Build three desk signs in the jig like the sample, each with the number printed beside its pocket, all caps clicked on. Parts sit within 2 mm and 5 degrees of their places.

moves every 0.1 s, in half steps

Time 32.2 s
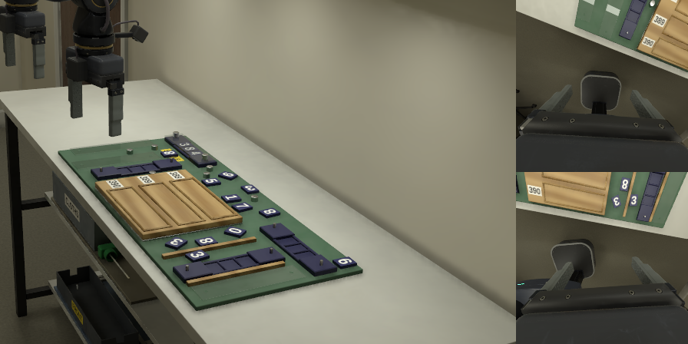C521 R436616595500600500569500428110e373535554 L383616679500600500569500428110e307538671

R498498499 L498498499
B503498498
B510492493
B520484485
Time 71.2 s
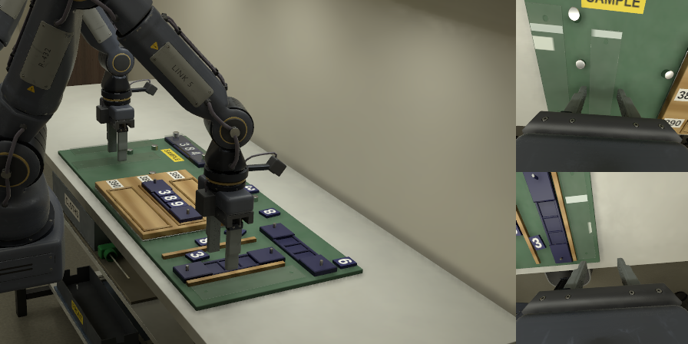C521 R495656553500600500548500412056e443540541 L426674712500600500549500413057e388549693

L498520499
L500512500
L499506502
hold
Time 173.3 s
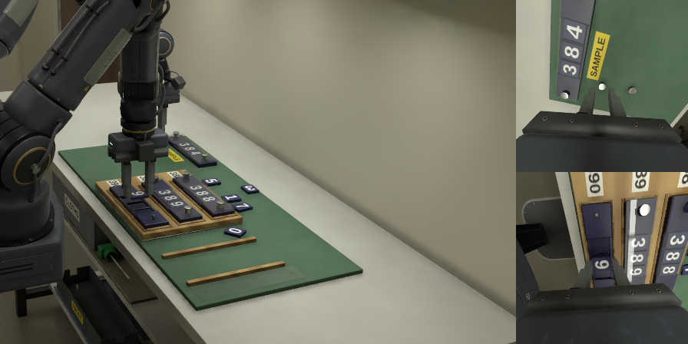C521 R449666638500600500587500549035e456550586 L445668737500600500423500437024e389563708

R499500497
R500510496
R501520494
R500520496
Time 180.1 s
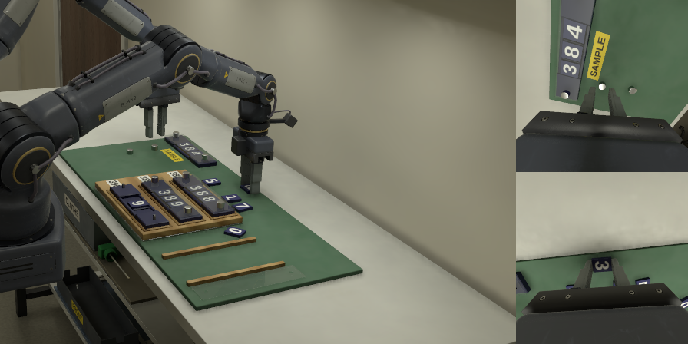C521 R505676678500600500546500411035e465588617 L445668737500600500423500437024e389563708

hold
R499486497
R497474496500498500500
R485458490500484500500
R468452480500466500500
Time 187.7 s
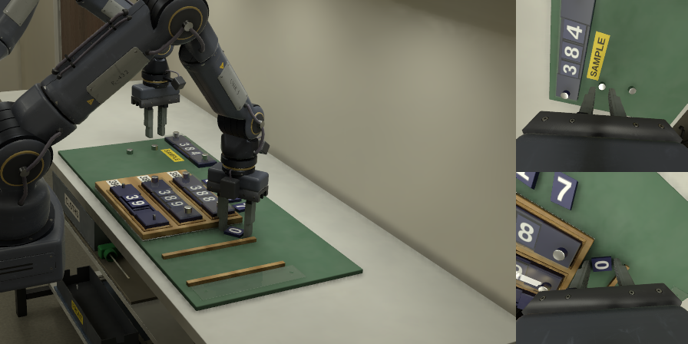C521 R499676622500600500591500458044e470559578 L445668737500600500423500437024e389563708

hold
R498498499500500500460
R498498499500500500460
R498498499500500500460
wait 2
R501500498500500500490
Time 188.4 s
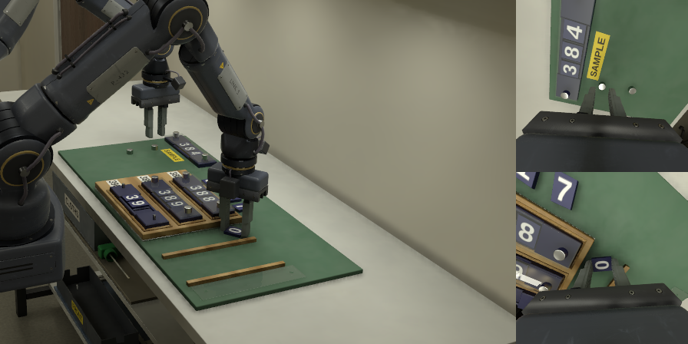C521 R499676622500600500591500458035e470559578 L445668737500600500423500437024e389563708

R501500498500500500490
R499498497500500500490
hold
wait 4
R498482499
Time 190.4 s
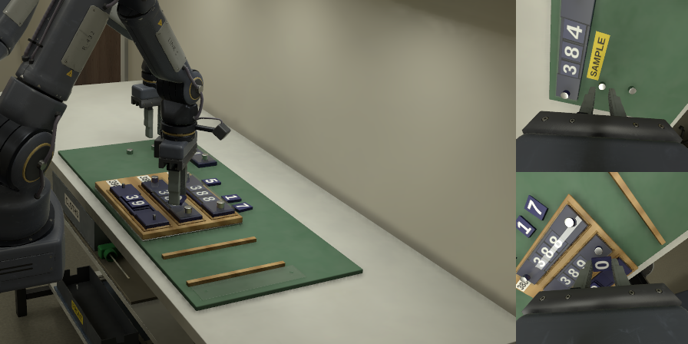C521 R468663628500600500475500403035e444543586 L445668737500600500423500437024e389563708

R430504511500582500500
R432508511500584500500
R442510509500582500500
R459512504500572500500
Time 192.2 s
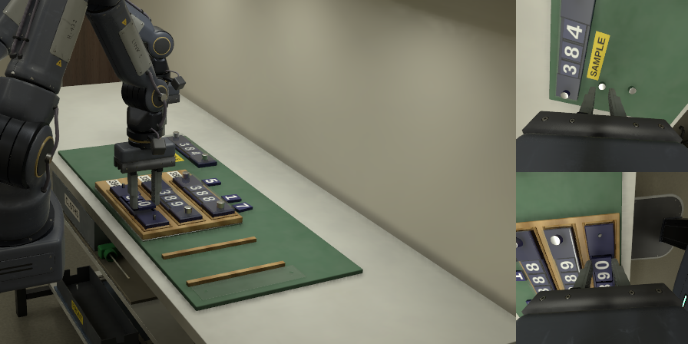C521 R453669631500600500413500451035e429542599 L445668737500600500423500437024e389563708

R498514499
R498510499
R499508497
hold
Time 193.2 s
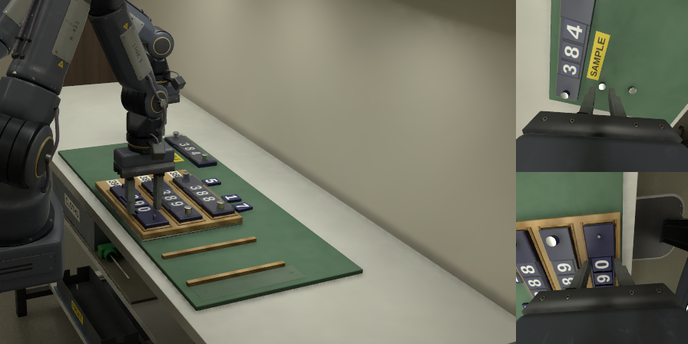C521 R453671631500600500413500451045e430543601 L445668737500600500423500437024e389563708

R499494497
R499482497
R504472484500500500460
R515466460500500500460
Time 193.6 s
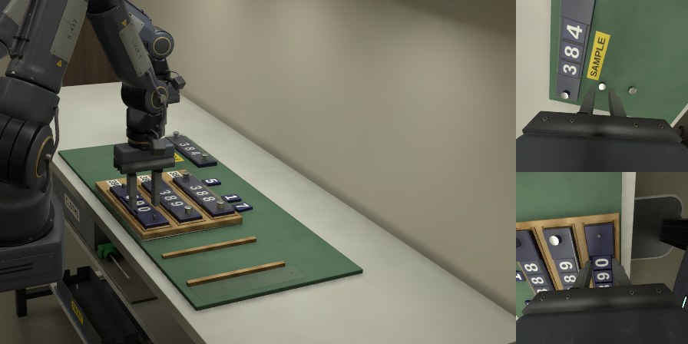C521 R453668630500600500413500451030e429542598 L445668737500600500423500437024e389563708

R527468435500500500470
R535476412 L499498497
R540488399
R542494391
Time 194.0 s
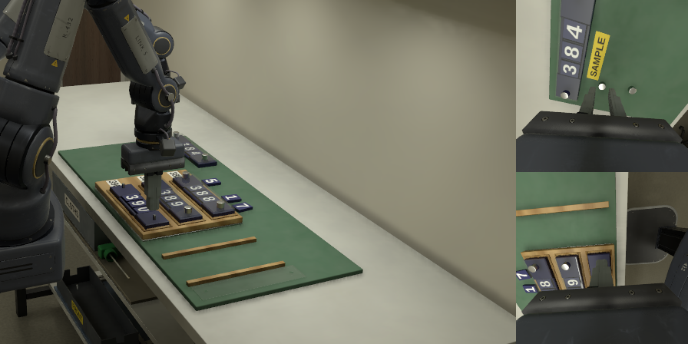C521 R460663614500600501413500451000e432537584 L445668737500600500423500437024e389563708

R540498394
R541500393
R542502395
R541504393
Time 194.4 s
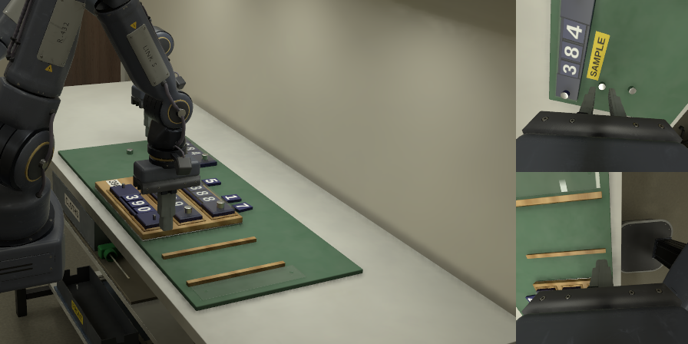C521 R469663592500600501413500451000e437536570 L445668737500600500423500437024e389563708

R541506397
R541508397
R540510399
R536512406
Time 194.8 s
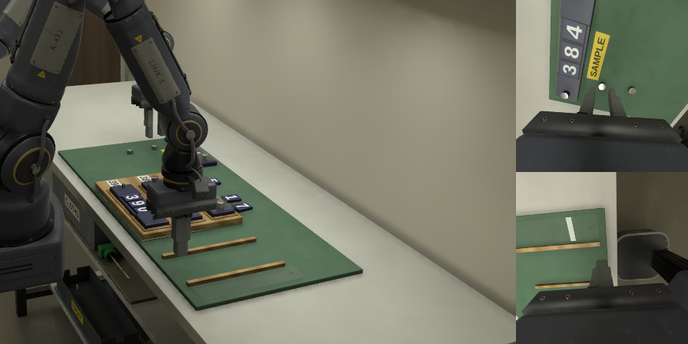C521 R477665571500600501413500451000e442537559 L445668737500600500423500437024e389563708

R531514423
R520514447
R510510469498498499500
R503504486
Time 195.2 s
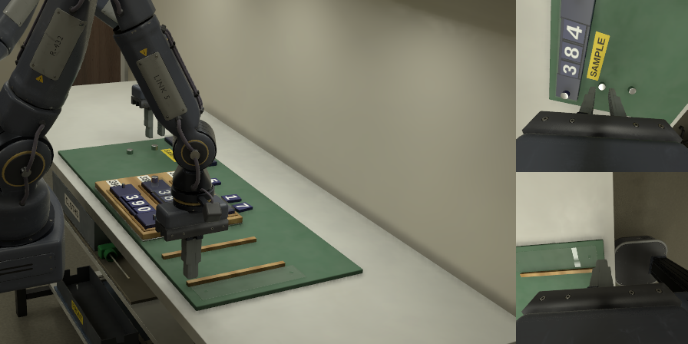C521 R482668559500600500413500451000e446539555 L445668737500600500423500437024e389563708

hold
hold
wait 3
R499498502
hold
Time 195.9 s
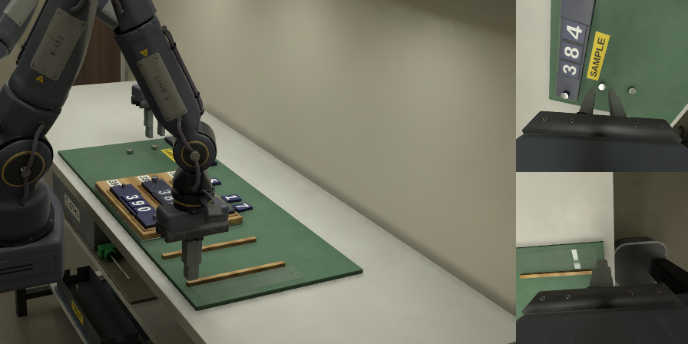C521 R482668559500600500413500451000e447539555 L445668737500600500423500437024e389563708

hold
R498500499
hold
R498502499
R498516499
R497532501
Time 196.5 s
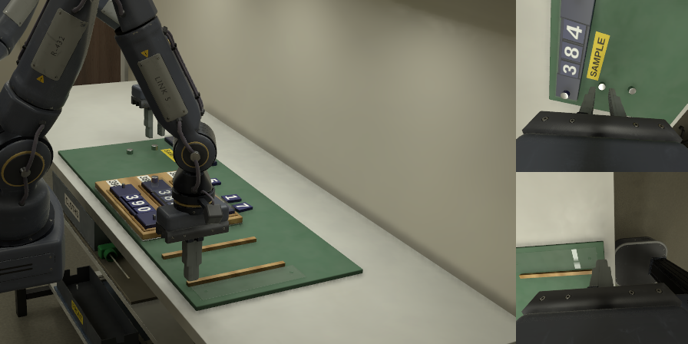C521 R482669559500600500413500451000e448540556 L445668737500600500423500437024e389563708

R496538500502502501500
R498532499
R499522497
R498514499
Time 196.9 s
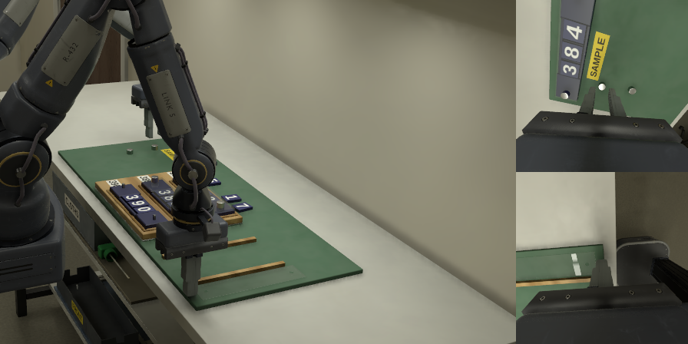C521 R482676559500600501413500451000e455544557 L445668737500600500423500437024e389563708

R503506502
R508502507
R516498509
R524498514
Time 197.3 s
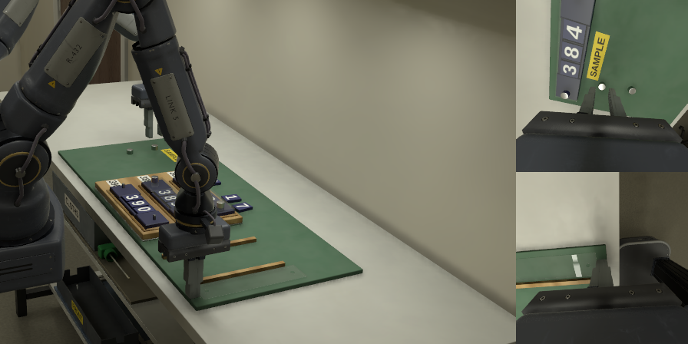C521 R483677560500600501413500451000e456545558 L445668737500600500423500437024e389563708

R531500517
R533500518
R535498519
R533498518
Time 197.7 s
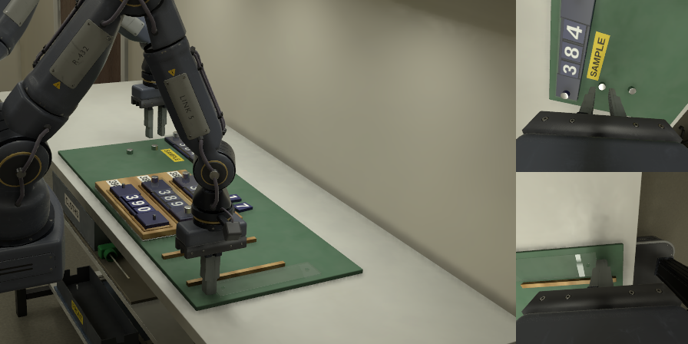C521 R491677564500600501413500451000e459547561 L445668737500600500423500437024e389563708

R531498517
R528498516e512510507
R521500512e511508504
R513500505e507506504
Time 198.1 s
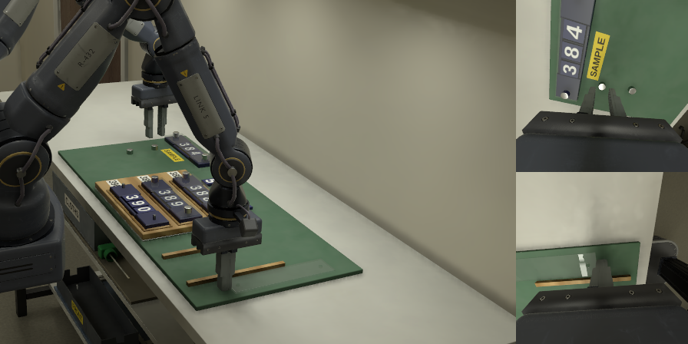C521 R496677567500600501413500451000e461548563 L445668737500600500423500437024e389563708

R503500502e503502502
R497498498
hold
hold
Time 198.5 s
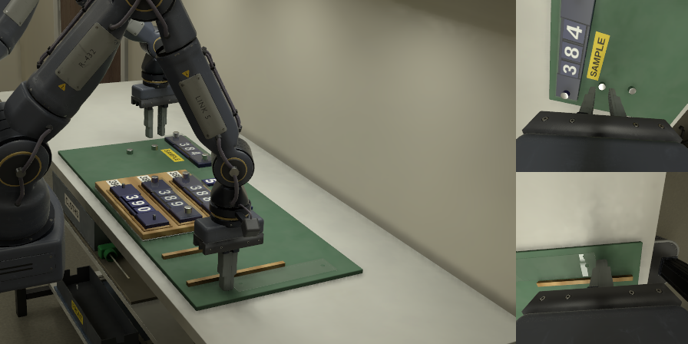C521 R497677567500600501413500451000e461549563 L445668737500600500423500437024e389563708

hold
R500488500
R502476501500496500540
R510464506500478500540
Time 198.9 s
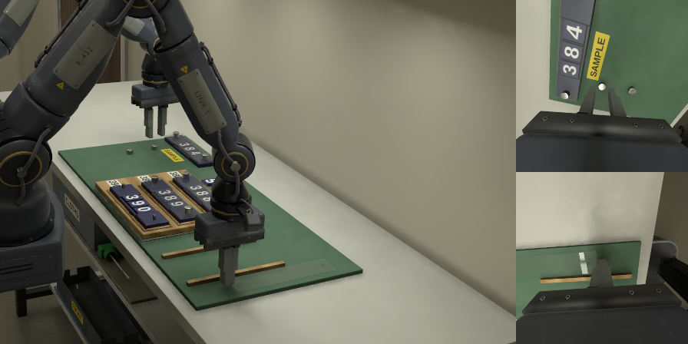C521 R497674568500600501414500449000e459547562 L445668737500600500423500437024e389563708

R523460513500454500540
R542464523500436500540
R558474532500426500540
R568482538500420500540
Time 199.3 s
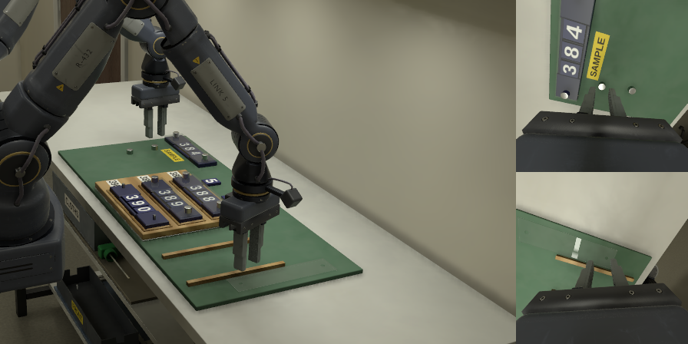C521 R507667573500600501446500416038e459547560 L445668737500600500423500437024e389563708

R568490538500420500500
R568496538500418500500
R568500538500418500500
R563502535501420498500
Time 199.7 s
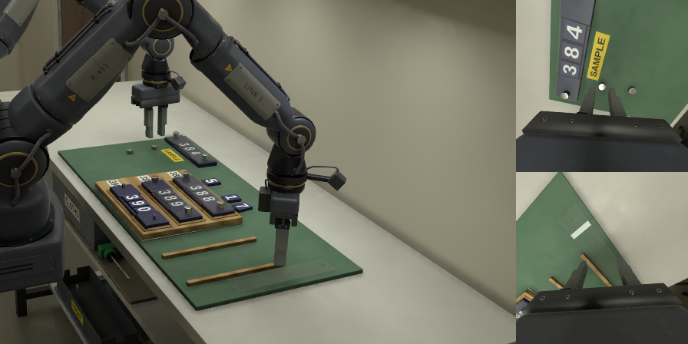C521 R521667581499600500502500400056e467554561 L445668737500600500423500437024e389563708

R556504531501422498500
R542506523501428498500
R526508515499442497500
R512506507501466498500
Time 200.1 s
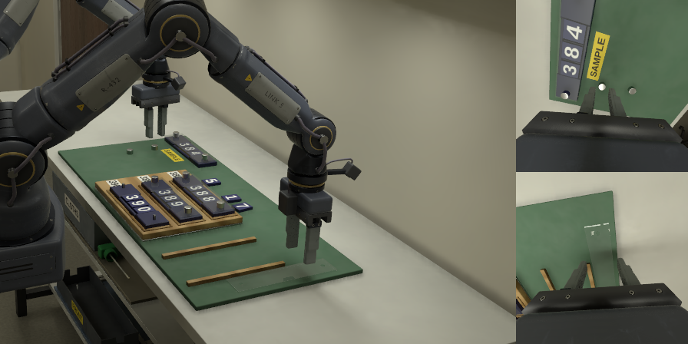C521 R530668586500600500547500412056e473560561 L445668737500600500423500437024e389563708

hold
hold
hold
R498514499
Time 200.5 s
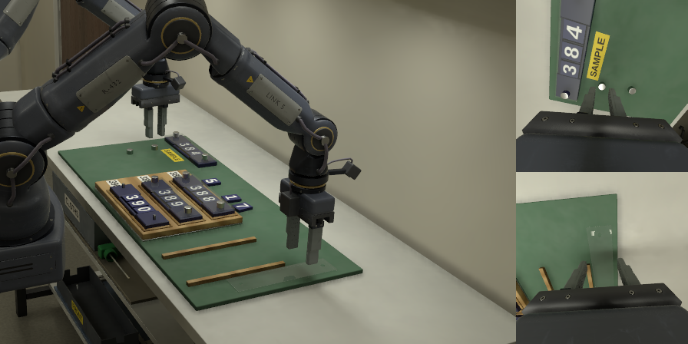C521 R530668586500600500549500413056e474561560 L445668737500600500423500437024e389563708

R497530498
R497536498
R497532498
R498522499
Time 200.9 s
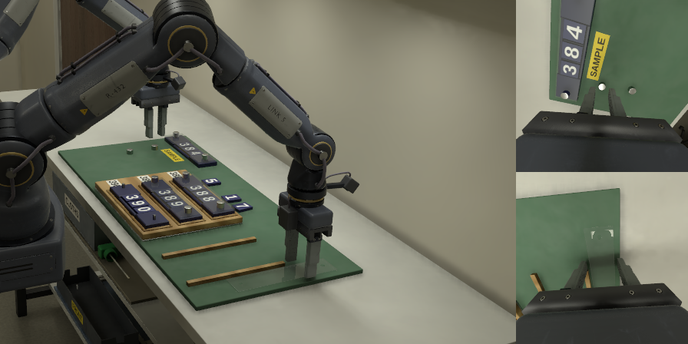C521 R529676586500600500549500413056e476564561 L445668737500600500423500437024e389563708

R498514499
R500504500498500499500
hold
hold
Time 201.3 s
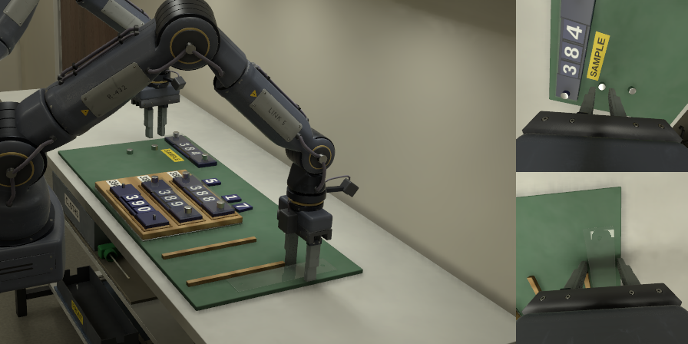C521 R530677586500600500549500413056e477565562 L445668737500600500423500437024e389563708

hold
R498500499500500500460
R498500499500500500460
R498498499500500500460
hold
R498498499502500501490
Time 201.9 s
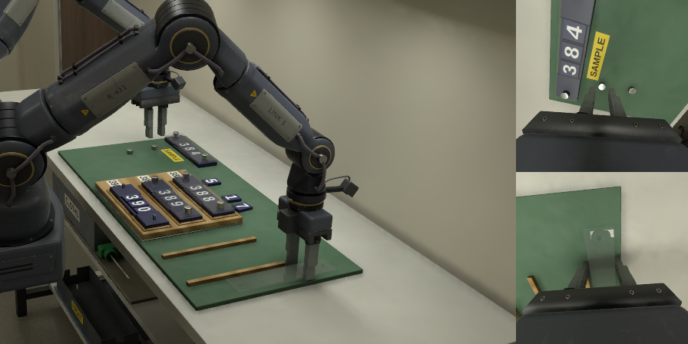C521 R530677586500600499549500413048e477565562 L445668737500600500423500437024e389563708

R498498499502500501490
R498498499500500500490
hold
hold
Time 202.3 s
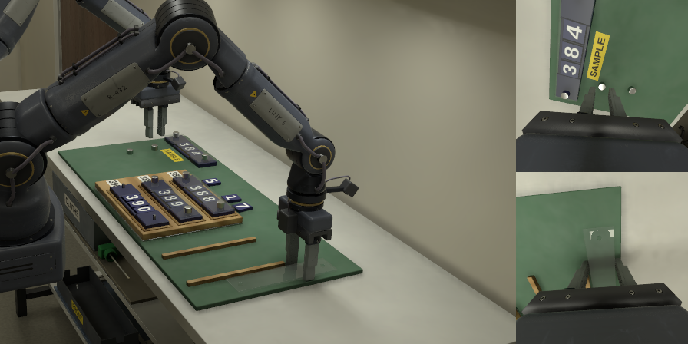C521 R530677586500600500549500413048e477565562 L445668737500600500423500437024e389563708

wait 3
R498486499
R497472501500502500500
R483456509500514500500
R463446518500530500500
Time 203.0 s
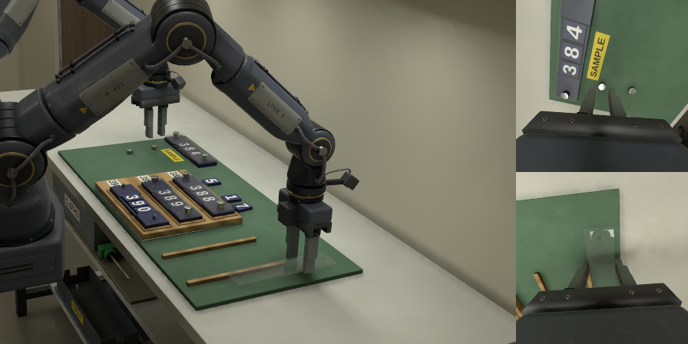C521 R529672586500600500545500411048e474562562 L445668737500600500423500437024e389563708

R437448536500542500500
R416458549500548500500
R404470554500550500500
R400478557500552500500
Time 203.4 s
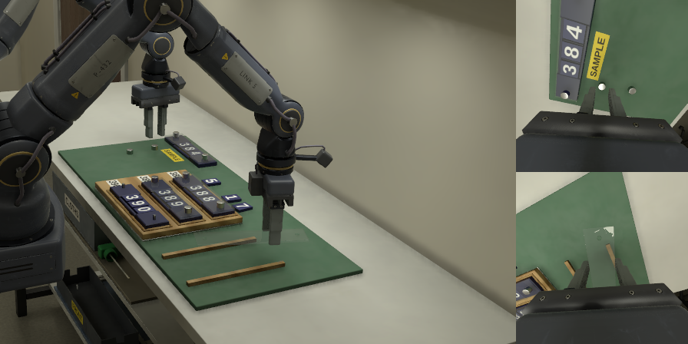C521 R513663595500600500515500401048e464551566 L445668737500600500423500437024e389563708

R398484556502554501500
R400490557502552501500
R401492555500552500500
R399496558499552502500
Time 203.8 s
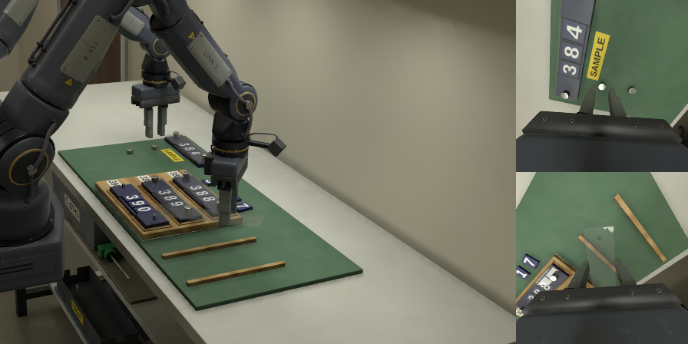C521 R493661607501600500478500403048e453544574 L445668737500600500423500437024e389563708

R399498558500552500500
R401500555502552501500
R401502555502552501500
R400504557500554500500
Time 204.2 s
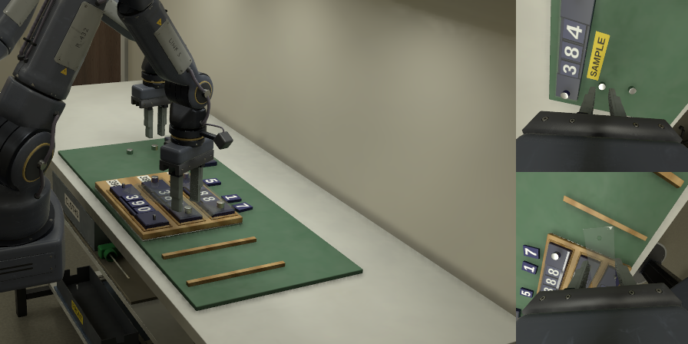C521 R472661619500600500443500418048e441540583 L445668737500600500423500437024e389563708

R409508552500552500500
R417510546502552501500
R439510532502546501500e464504535
R460508519500536500500
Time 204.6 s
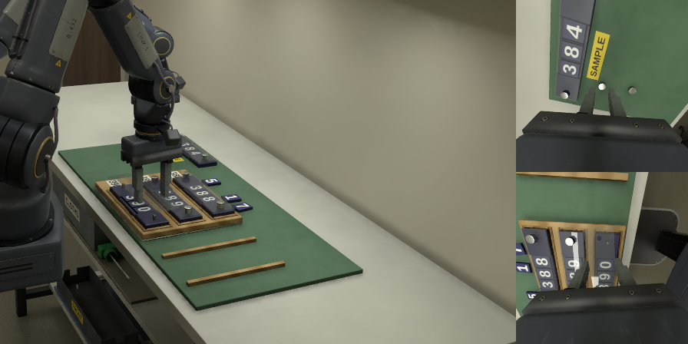C521 R456663629501600500418500443048e430540593 L445668737500600500423500437024e389563708

R479506509500522500500
R492502502502508501500
hold
hold
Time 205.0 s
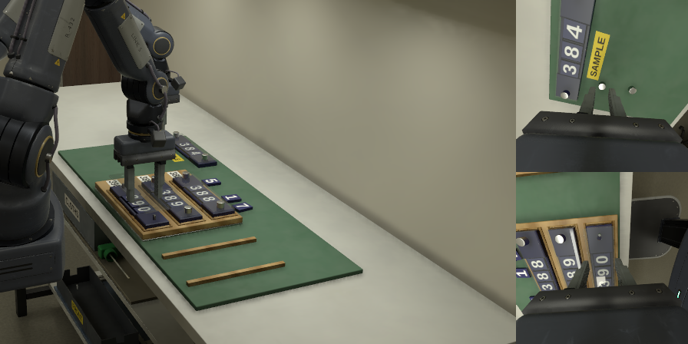C521 R453664630500600500413500451048e429540595 L445668737500600500423500437024e389563708

R499498497500500500500
hold
R501504498
R501512498
R499516497
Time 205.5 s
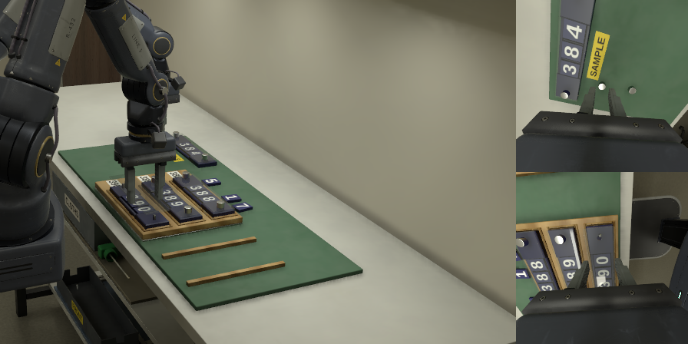C521 R453666630500600500413500451048e429541596 L445668737500600500423500437024e389563708

R499514497
R499510497
R499510497
R499510497
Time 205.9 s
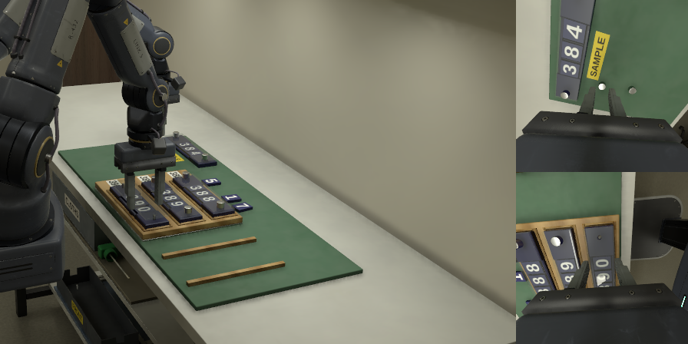C521 R453668630500600500413500451048e430542598 L445668737500600500423500437024e389563708

R499510497
R498506499
hold
hold
R499500497500500500510
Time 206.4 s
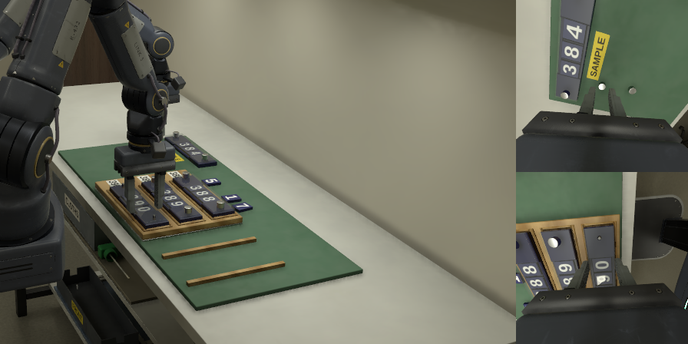C521 R453670630500600500413500451048e431543599 L445668737500600500423500437024e389563708

R499500497500500500509
hold
hold
R501496498
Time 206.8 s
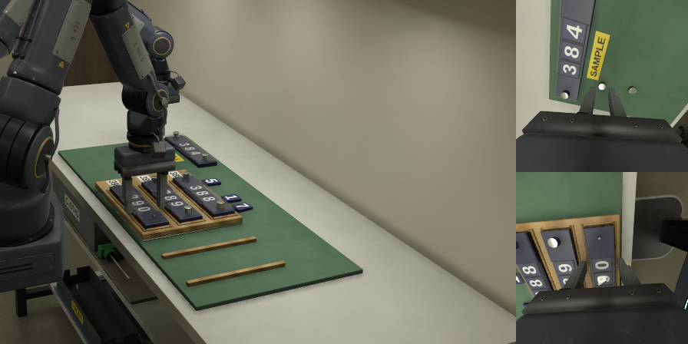C521 R453670630500600500413500451057e431543599 L445668737500600500423500437024e389563708

R501486498
R500474496500500500503
R506456485
R515444469
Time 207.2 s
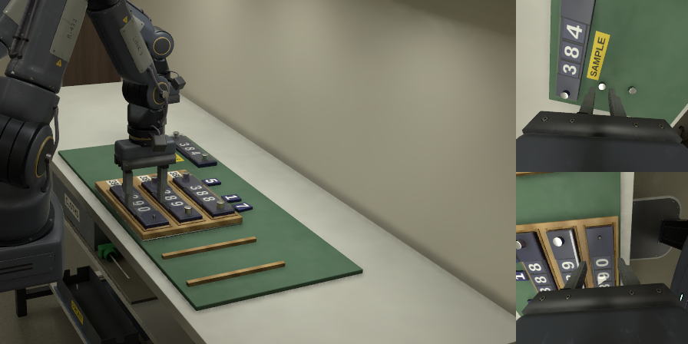C521 R454665629500600500413500451057e429540595 L445669737500600500423500437024e389563708

R528440445
R541444422
R547454407
R549464404
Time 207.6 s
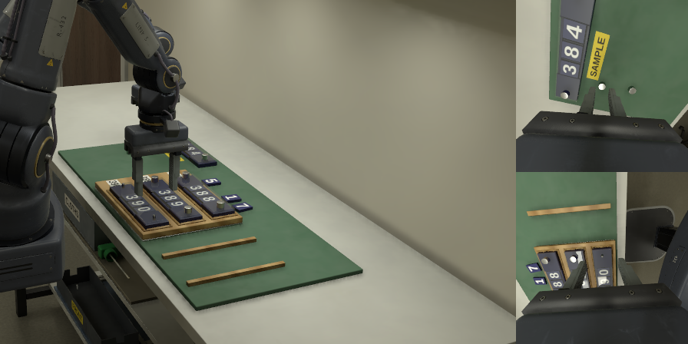C521 R461654615500600500413500451060e429534577 L445668737500600500423500437024e389563708

R550472402
R553476401
R553480401
R552482403
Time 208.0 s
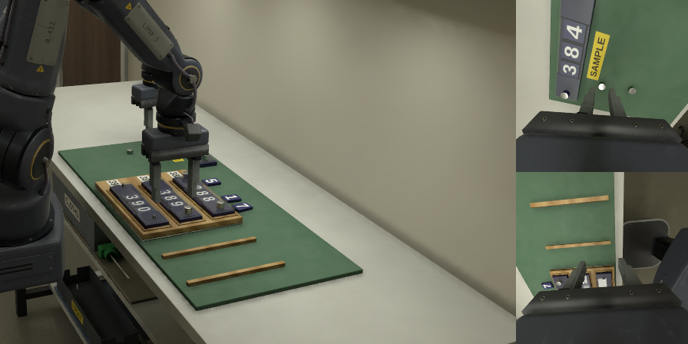C521 R472649595500600501413500451060e430533561 L445668737500600500423500437024e389563708

R553486401
R553488401
R547492407
R543496419
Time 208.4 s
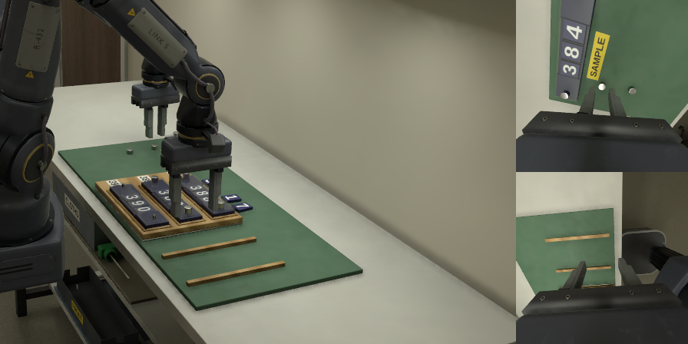C521 R483646576500600501413500451060e431534552 L445668737500600500423500437024e389563708

R532502438
R521506459
R509504480
hold
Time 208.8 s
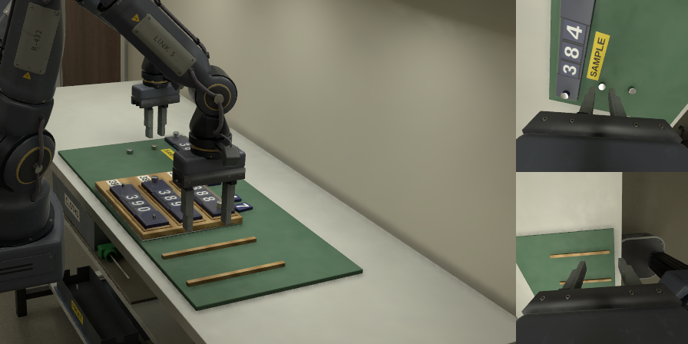C521 R488647566500600500413500451060e433534551 L445668737500600500423500437024e389563708

hold
R498500499
L498500499
L497514501
L497528501
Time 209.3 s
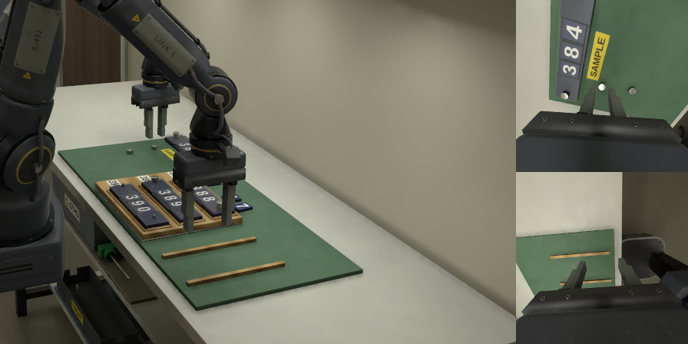C521 R488647566500600500413500451060e433534551 L445669737500600500423500437024e389563709

L497532501
L498528499
L498518499
L498512499
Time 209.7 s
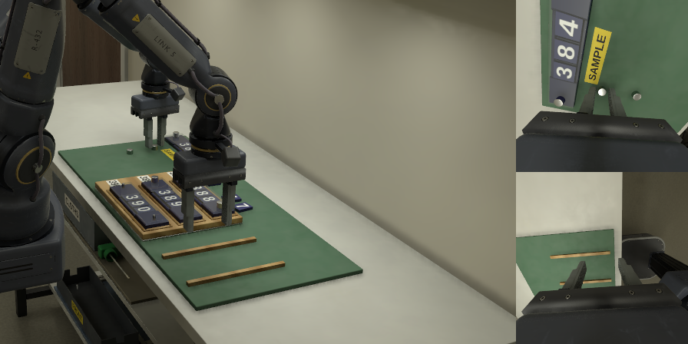C521 R488647566500600500413500451060e433534551 L445675737500600500423500437024e391566710

hold
hold
hold
L499498497498500499476
hold
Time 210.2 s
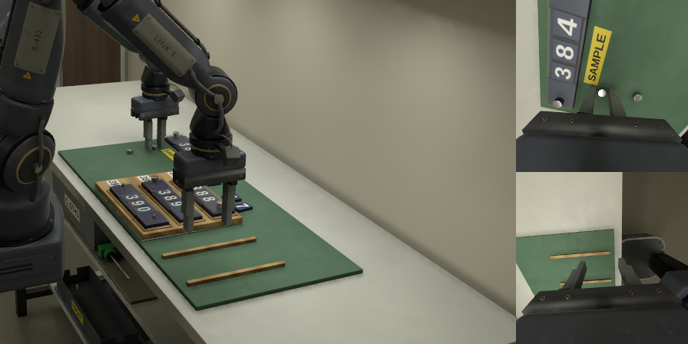C521 R488647566500600500413500451060e433534551 L445676737500600500423500437024e391567711

hold
hold
hold
hold
L498488499
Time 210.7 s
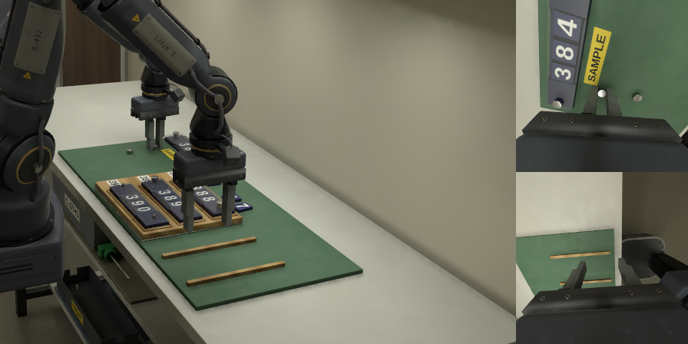C521 R488647566500600500413500451060e433534551 L445676737500600499423499437015e391567711

L499474497
L498456483
L497448464
L494448437
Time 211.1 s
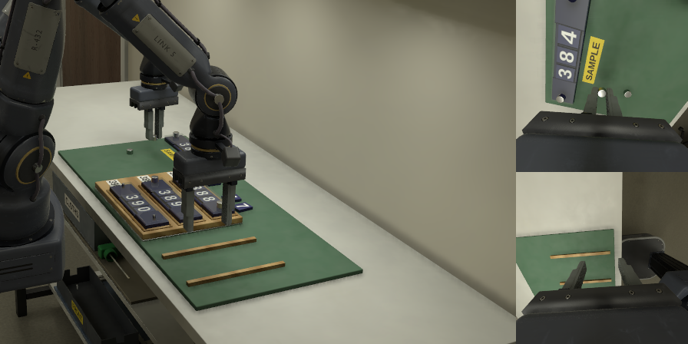C521 R488647566500600500413500451060e433534551 L445667732500600499423500437015e389562708

L490454415
L491466401
L491474397500500500500
L491482397
